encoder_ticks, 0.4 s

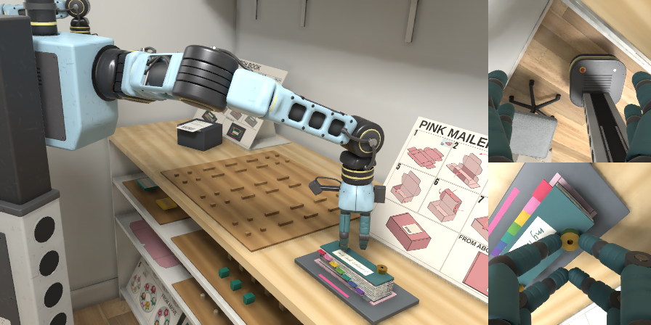R joints 71 129 -99 83 103 -65 -58, 91 -719 65, 1 -7 -100, 99 15 -1, 14, tips 18 -14 130, 19 16 130, -19 5 127, -19 -8 127. L joints 109 59 -91 114 -75 100 -34, 415 222 237, 0 0 -100, 0 -100 0, 112, tips 19 66 131, 19 -66 131, -19 -66 131, -19 66 131. Torso joints 659. Base. Camera -737 -813 538, 86 35 -36, 39 -92 4
2858,3517,920,2995,3219,1310,1393,14,18,-14,130,19,16,130,-19,5,127,-19,-8,127,3285,2719,1012,3347,1196,3182,1666,112,19,66,131,19,-66,131,-19,-66,131,-19,66,131,659,0,0,2048

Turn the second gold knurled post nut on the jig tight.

2838,3516,923,2996,3222,1315,1547,0,18,-5,127,19,2,126,-19,1,125,-19,-3,125,3285,2719,1012,3347,1196,3182,1666,112,19,66,131,19,-66,131,-19,-66,131,-19,66,131,659,0,0,2048
